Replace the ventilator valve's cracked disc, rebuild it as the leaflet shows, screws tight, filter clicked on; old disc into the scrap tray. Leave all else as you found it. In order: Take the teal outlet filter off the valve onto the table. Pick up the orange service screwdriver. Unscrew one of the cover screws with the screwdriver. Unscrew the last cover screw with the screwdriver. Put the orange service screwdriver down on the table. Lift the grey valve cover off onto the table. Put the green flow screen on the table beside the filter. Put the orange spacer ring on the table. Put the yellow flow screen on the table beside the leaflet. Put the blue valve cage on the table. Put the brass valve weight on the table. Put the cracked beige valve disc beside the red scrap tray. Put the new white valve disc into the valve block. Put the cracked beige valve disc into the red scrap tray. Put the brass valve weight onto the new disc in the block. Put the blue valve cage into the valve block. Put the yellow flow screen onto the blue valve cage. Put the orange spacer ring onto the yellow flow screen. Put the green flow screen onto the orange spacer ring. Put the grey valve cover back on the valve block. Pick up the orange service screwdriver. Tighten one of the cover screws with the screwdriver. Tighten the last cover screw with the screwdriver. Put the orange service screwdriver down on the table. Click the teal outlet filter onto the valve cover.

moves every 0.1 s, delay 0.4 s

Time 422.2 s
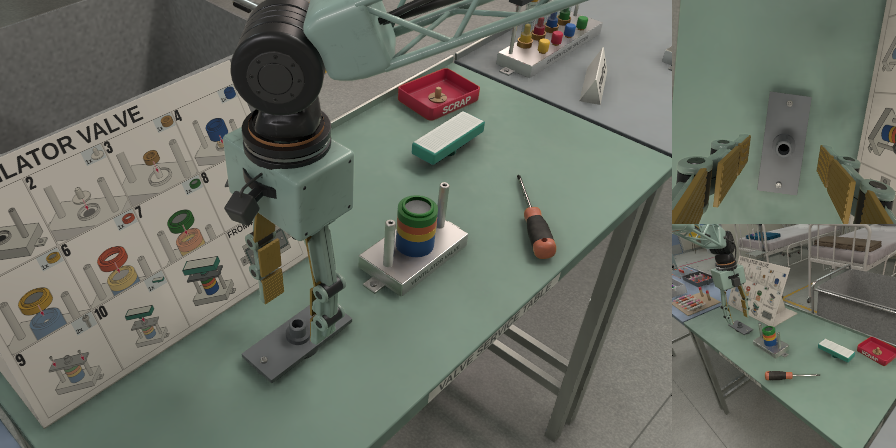C541 R491666404500600500430500571082e602542394

hold
hold
R500500500500500500460
R500500500500500500460
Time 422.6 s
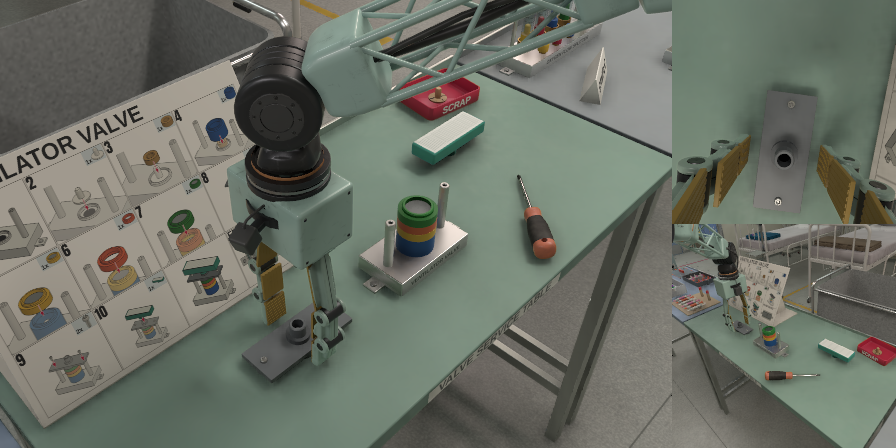C541 R491675404500600500430500571082e600546394

R500500500500500500460
R500499500500500500460
R500500500500500500460
R500501500500500500490
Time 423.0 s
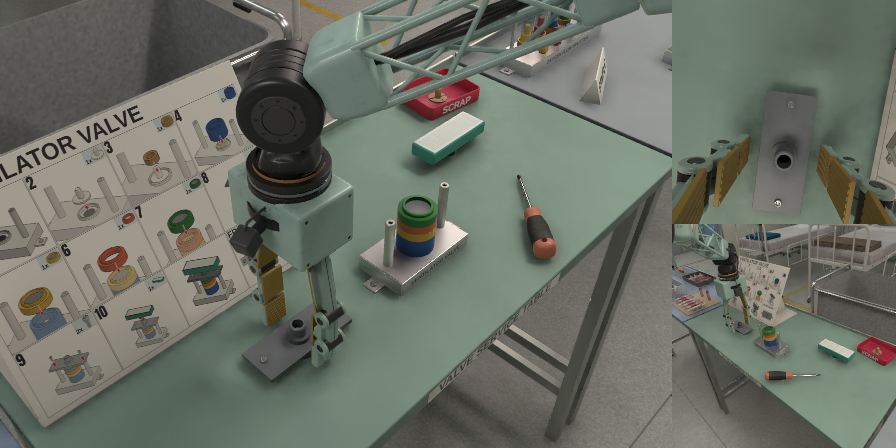C541 R491675404500600500430500571081e600546394

R500501500500500500490
R500501500500500500490
hold
hold
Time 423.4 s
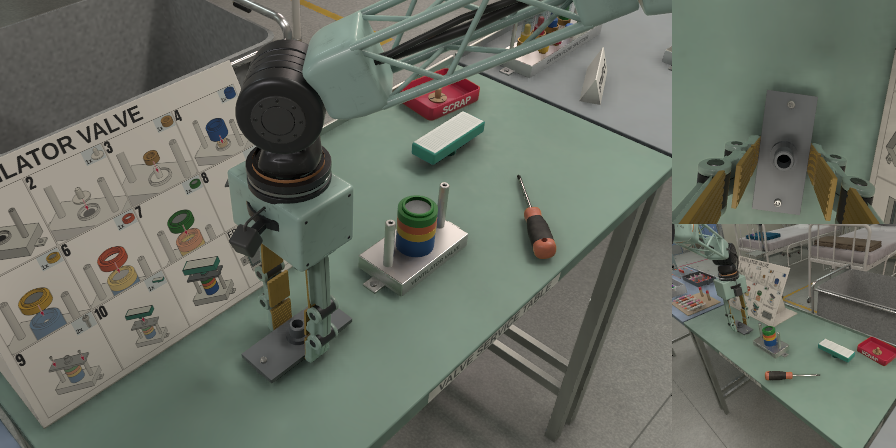C541 R491675404500600500430500571057e600546394

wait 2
R501493500
R502483502
R509469509
R516460517
R523455523
R526455526
R529461529
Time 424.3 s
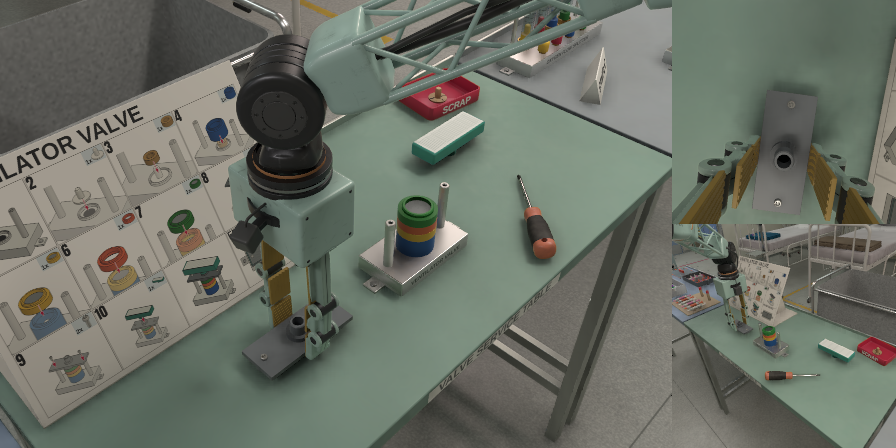C541 R492670405500600500430500571057e602541395

R532466531
R535476536
R538487539
R540496541
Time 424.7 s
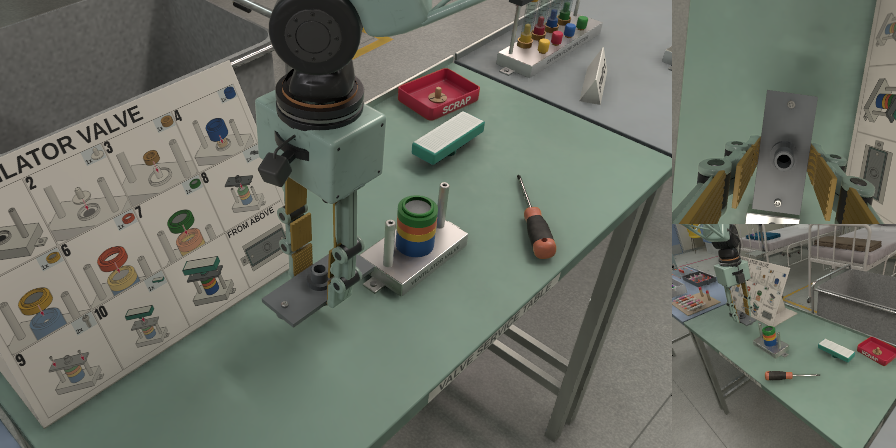C541 R501653414498600500430499571057e612522400

R540499540
R537500536
R532501531
R522503522
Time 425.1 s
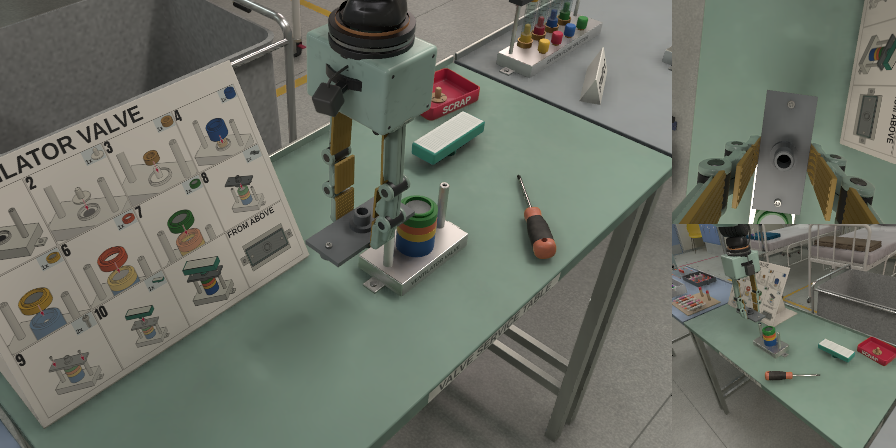C541 R516645429499600499430499571057e623508409

R512504513
R505504505
hold
R500500500
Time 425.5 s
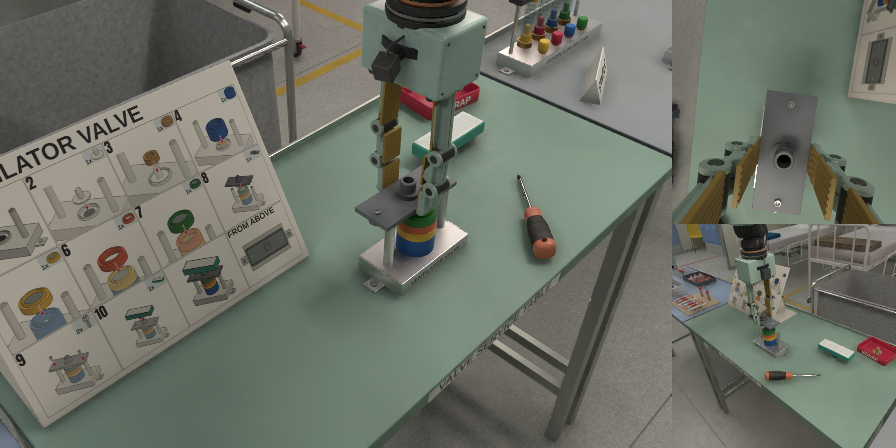C541 R530645443499600499430500571057e630501416

hold
R500501500
R500503500
R500506500
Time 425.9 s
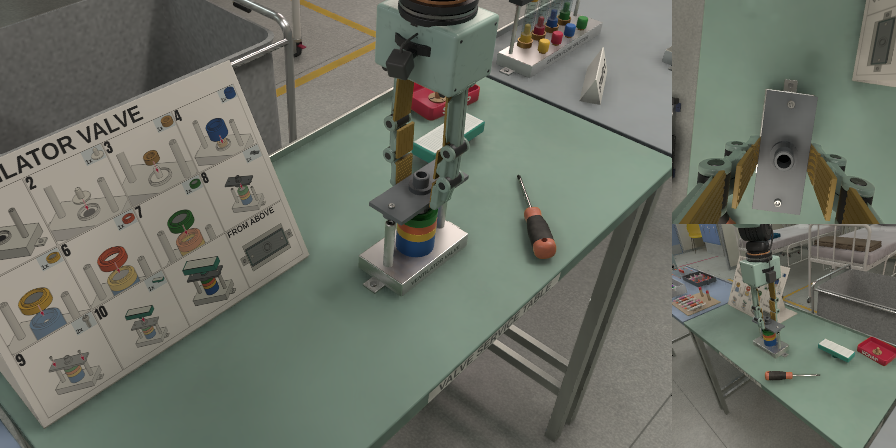C541 R532646445500600500430500571057e630501417

R500507499
R500505500
R500503500
R500503500
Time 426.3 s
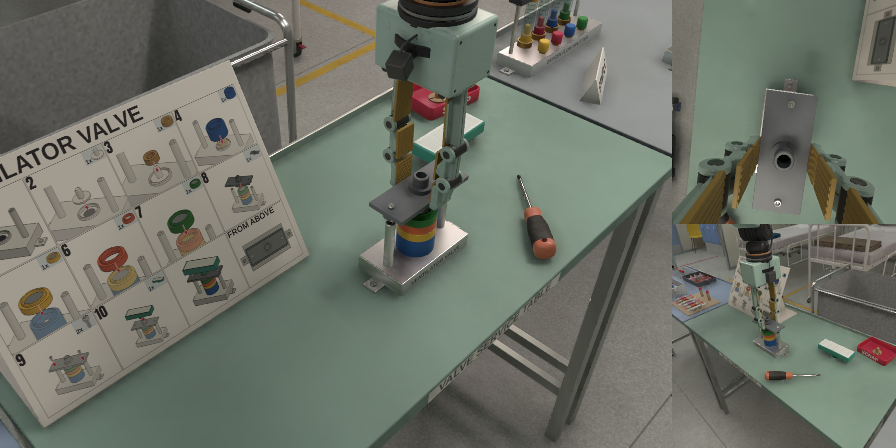C541 R532647445500600500430500571057e629502417

R500504500
R500504500
R499503500
R500503500
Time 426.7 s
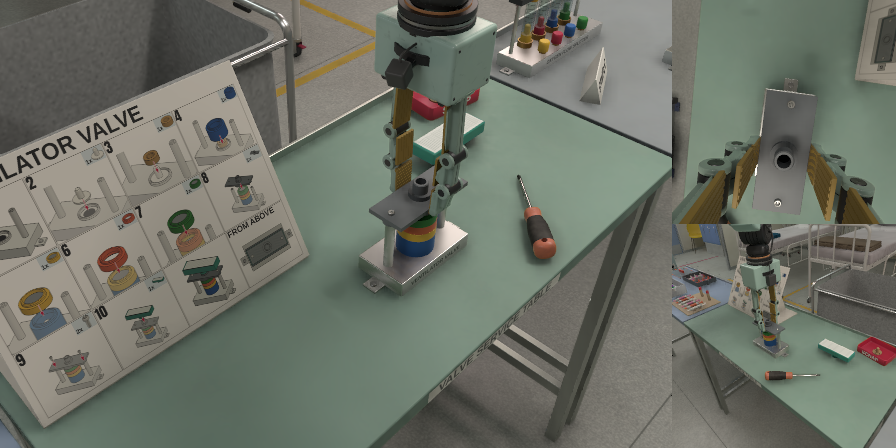C541 R532650445500600500430500571057e628503417

R500502500
hold
hold
hold
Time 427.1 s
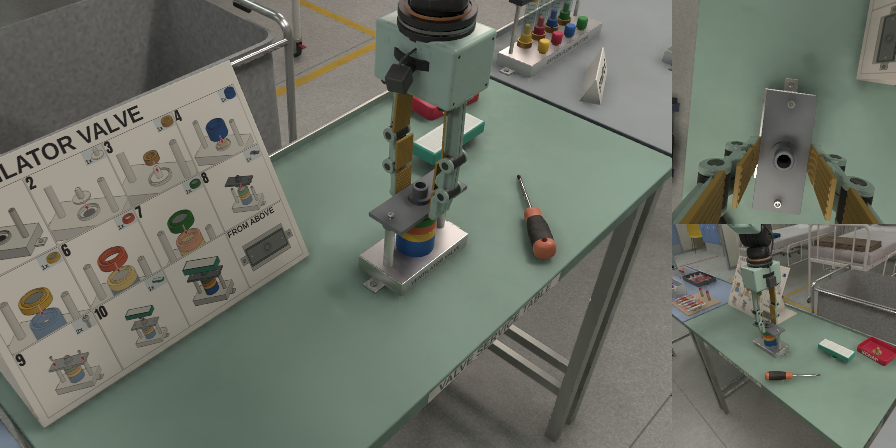C541 R532651445500600500430500571057e628504417

hold
R500502500500500500525
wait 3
R500499500
hold
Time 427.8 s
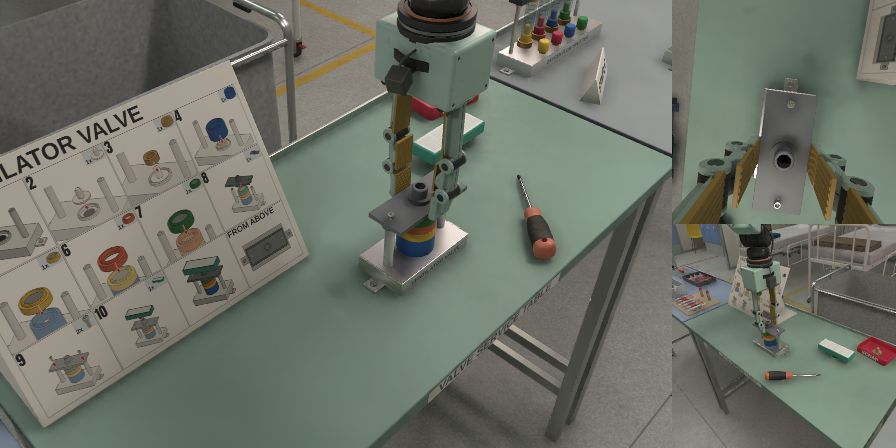C541 R532651445500600500430500571058e628504417

hold
hold
R500492500
R500482500
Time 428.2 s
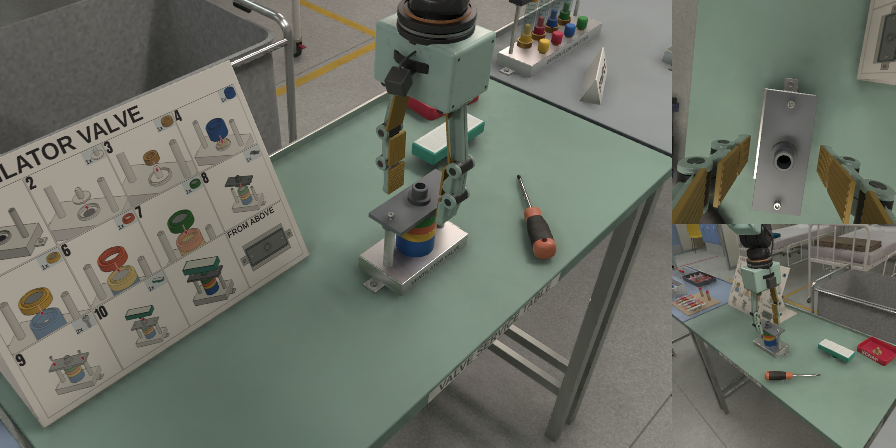C541 R532652445500600500430500571082e628504417

R503470500500504500500
R506467501500509500476
R514477503500518500500
R520490504500527500500
R525501505500534499500
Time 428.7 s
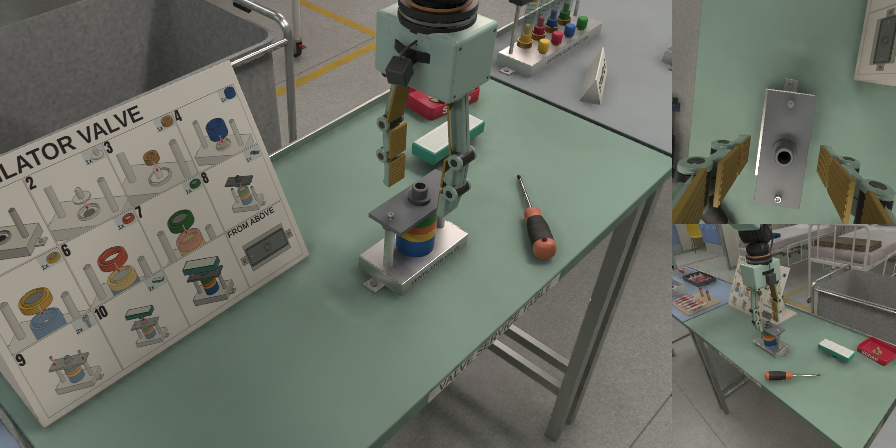C541 R533645445500600500431500572082e630500416

R528503505500538499500
R529506506500540499500
R530509506499540499500
R529512505499540499500
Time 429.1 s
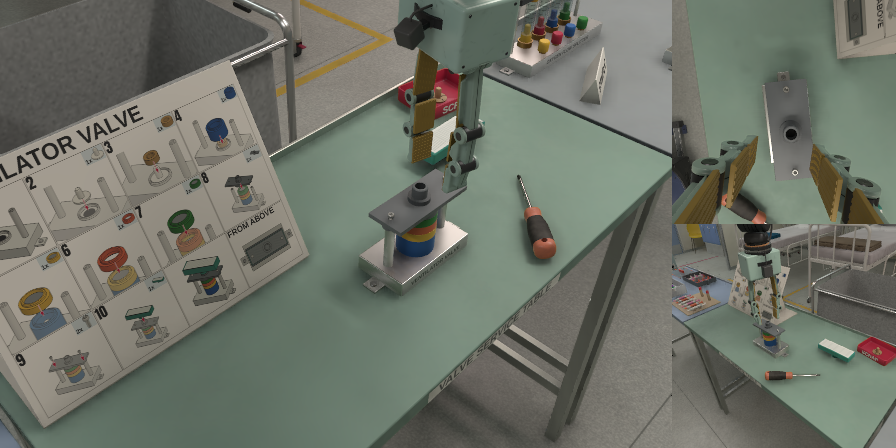C541 R540639446499600500460499592058e637493416

R529515506500540499500
R529518506500540499500
R530520505500540499500
R530522505500540499500
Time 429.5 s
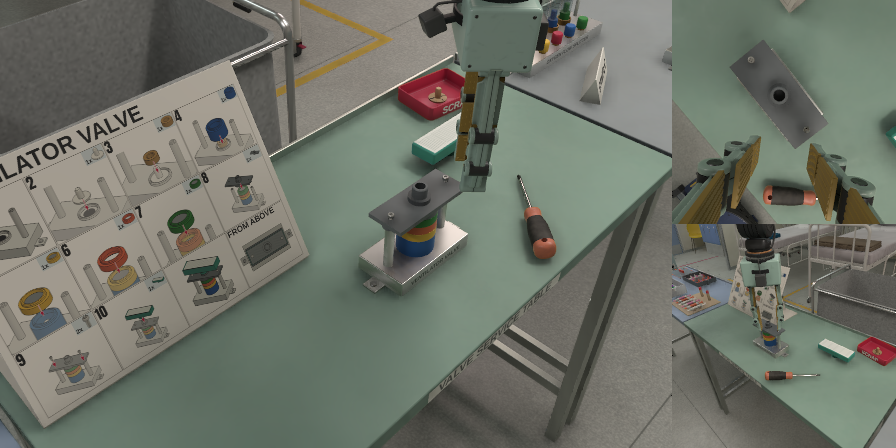C541 R552643449499600500517500599058e642488418

R529522505500540499500
R529522506500540499500
R529521506500539499500
R527520505500536499500
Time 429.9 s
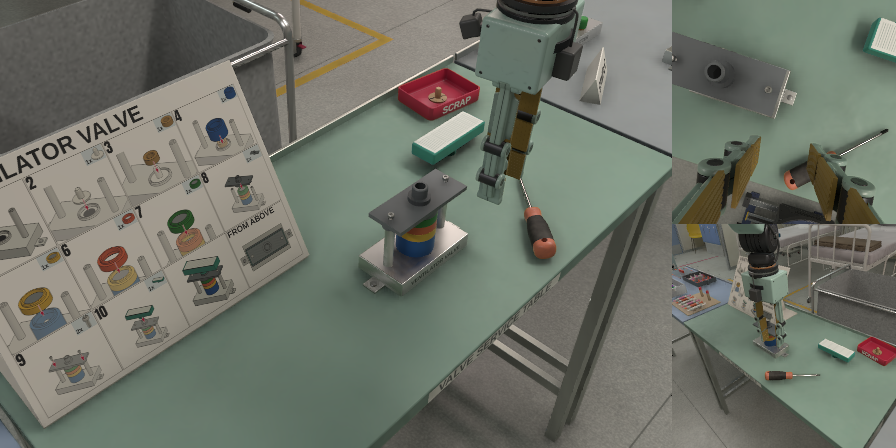C541 R564651451499600500568500573058e646486421

R523517504500532500500
R516512503500523500500
R510507502500514499500
R505504501
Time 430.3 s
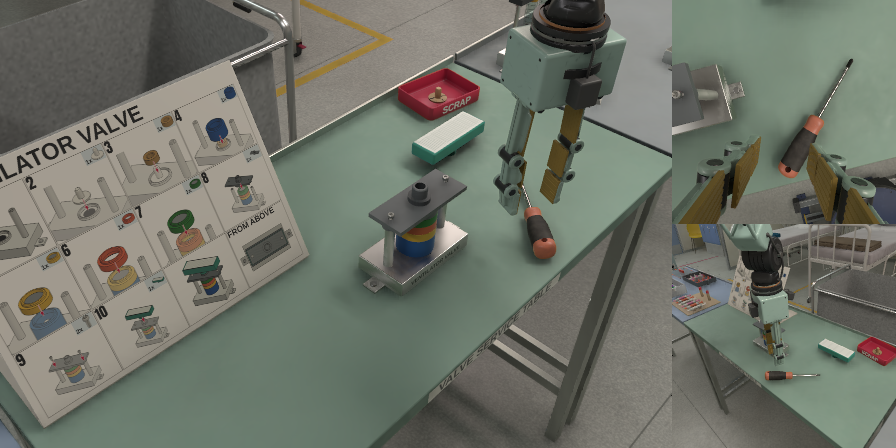C541 R576660454500600500597500526058e647486424

hold
hold
R500499500500500500500
hold
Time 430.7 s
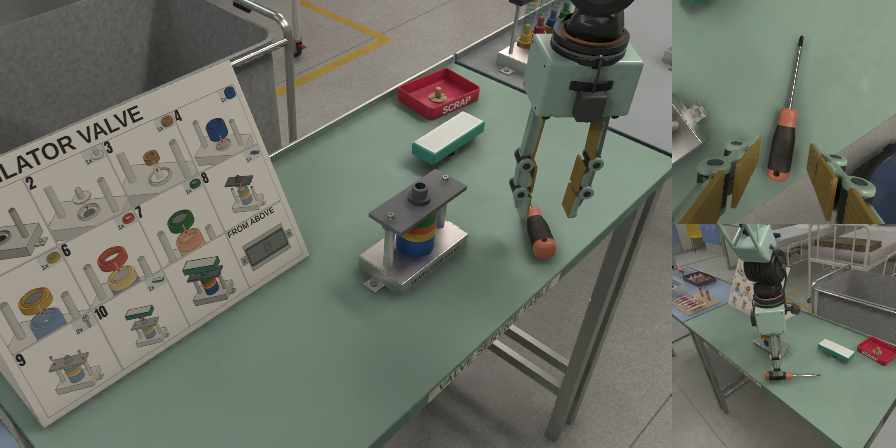C541 R581664455500600500600500502058e648486426

R500500500
R499502500
R498507499500501500500
R498514499500502500500
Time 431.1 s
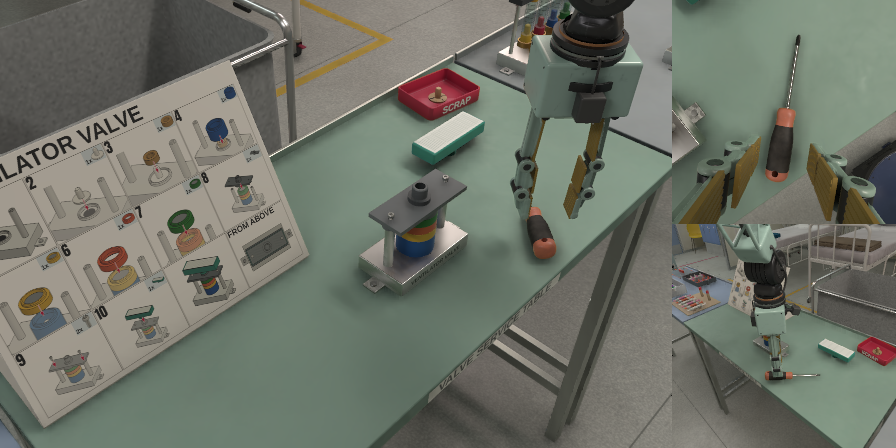C541 R581663455500600500600500502058e648486426

R498522500
R498525500500501500500
R499521500
R500515500
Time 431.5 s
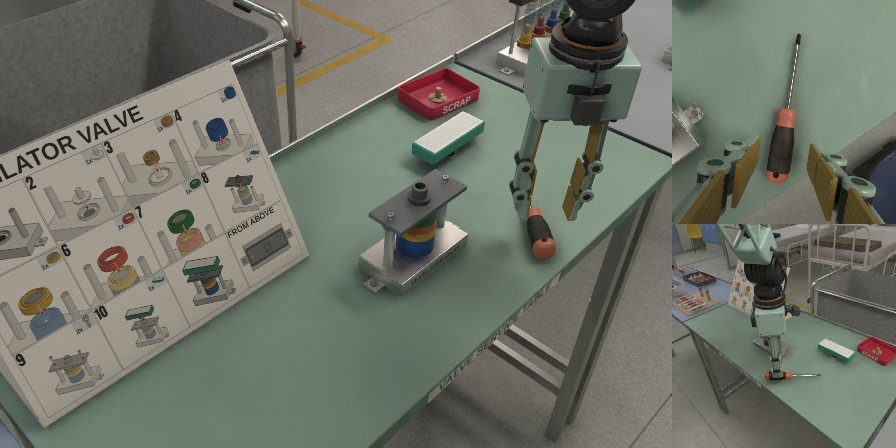C541 R580666454500600500600500500058e646488426

R501507500
hold
hold
R500499500500500500460
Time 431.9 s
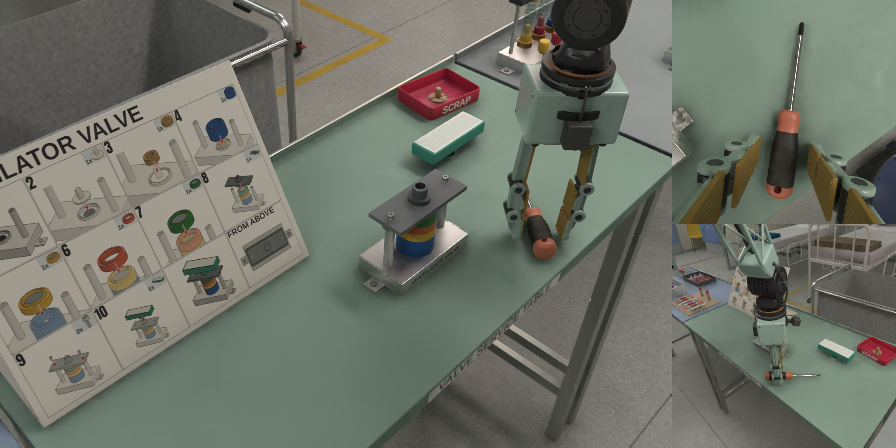C541 R580675455500600500600500500058e641493428

R499500500500500500460
R500500500500500500460
R500500500500500500460
R500500500500500500460
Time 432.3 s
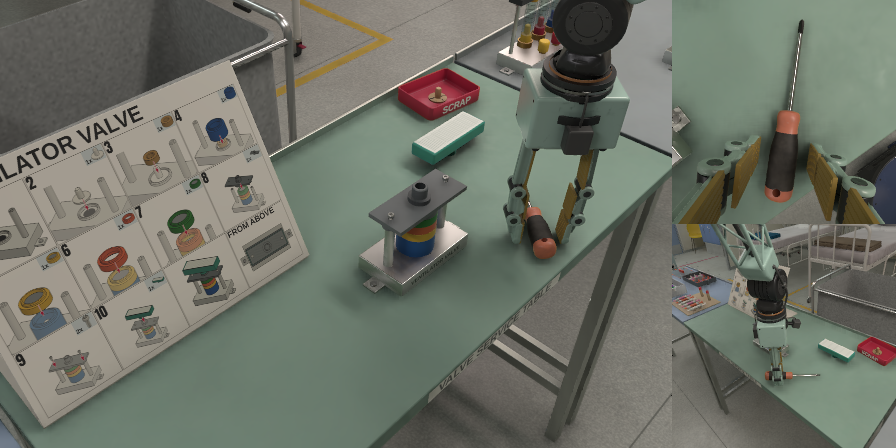C541 R580675455500600500600500500058e641493429

R500500500500500500467
hold
R500500500
hold
